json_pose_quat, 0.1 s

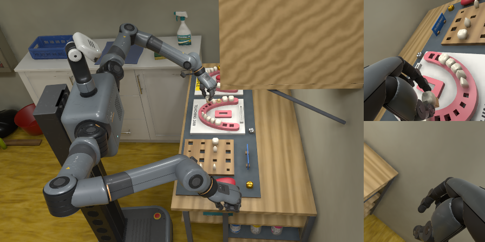R 539 -430 330, 0 -1 -100, 100 -1 0, 13, tips 17 26 123, 25 66 125, 6 44 75, -13 40 67. L 526 376 126, 2 0 -100, -75 66 -1, 10, tips 16 -27 123, 25 -63 125, 6 -45 64, -14 -42 57. Camera 473 -1008 1270, -6 73 -69, 100 -1 -9
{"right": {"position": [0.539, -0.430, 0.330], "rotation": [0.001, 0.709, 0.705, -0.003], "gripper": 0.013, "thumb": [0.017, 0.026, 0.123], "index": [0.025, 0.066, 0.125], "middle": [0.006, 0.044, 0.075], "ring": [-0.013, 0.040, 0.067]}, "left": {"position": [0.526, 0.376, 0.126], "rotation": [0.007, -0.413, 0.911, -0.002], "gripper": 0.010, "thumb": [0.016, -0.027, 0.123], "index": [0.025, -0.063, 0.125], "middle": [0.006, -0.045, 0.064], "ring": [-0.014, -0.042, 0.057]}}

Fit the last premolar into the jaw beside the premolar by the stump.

{"right": {"position": [0.539, -0.429, 0.330], "rotation": [0.001, 0.709, 0.705, -0.005], "thumb": [0.017, 0.025, 0.123], "index": [0.025, 0.067, 0.125], "middle": [0.006, 0.043, 0.074]}, "left": {"position": [0.535, 0.403, 0.108], "rotation": [0.006, -0.377, 0.926, -0.003], "gripper": 0.000, "thumb": [0.018, -0.036, 0.122], "index": [0.024, -0.054, 0.122], "middle": [0.006, -0.044, 0.064], "ring": [-0.013, -0.042, 0.057]}}
